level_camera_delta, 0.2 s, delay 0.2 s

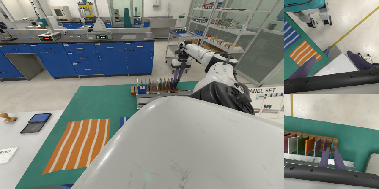R 276 450 670, 0 100 0, 100 0 8, 18. L -377 212 -79, 0 100 0, -47 0 -88, 128. Base. Head -62 42. Camera 550, 0 67 74, 100 0 0

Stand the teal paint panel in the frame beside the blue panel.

R500506500500500500482 L500500500 B500500500 E500500
